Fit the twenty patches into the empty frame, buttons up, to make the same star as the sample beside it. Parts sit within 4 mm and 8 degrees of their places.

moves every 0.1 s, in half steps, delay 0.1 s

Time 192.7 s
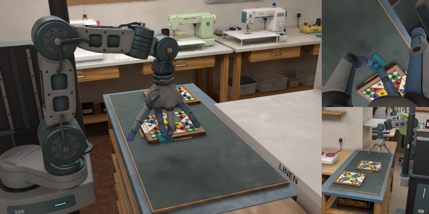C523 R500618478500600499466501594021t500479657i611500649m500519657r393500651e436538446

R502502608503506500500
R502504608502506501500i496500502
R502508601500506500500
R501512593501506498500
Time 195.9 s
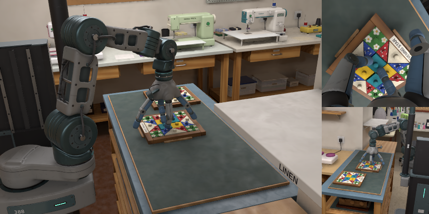C523 R500627514500600500473500596021t500479657i607500651m500519657r393500651e449540468

Rt500498500i514500490m500503500r488500491
Ri512500490m500504500r488500490
hold
hold
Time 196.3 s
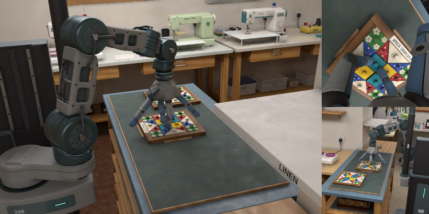C523 R500627514500600500473500596024t500478657i619500643m500521657r382500643e449541468

Rr498500498
hold
hold
R500490500m500499500
R498480499
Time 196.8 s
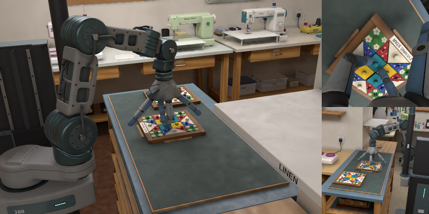C523 R500627514500600500473500596027t500477657i624500638m500524657r376500638e449541468

R496460499
R491442498t500493500m500506500
R484422495t500482500m500518500e473490490
R479412492t500482500m500518500
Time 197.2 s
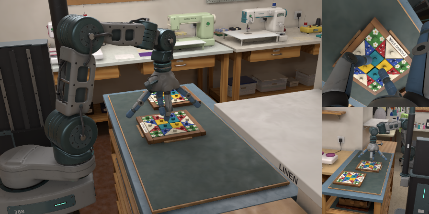C523 R500620514500600500473500596029t500476657i624500638m500524657r376500638e447540467

R474412491
R477420491
R482440494
R490462497
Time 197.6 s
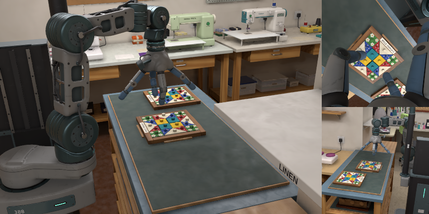C523 R494600512501600500473500596064t500458658i624500638m500541657r376500638e441538464

R496484499
R498496499
hold
hold
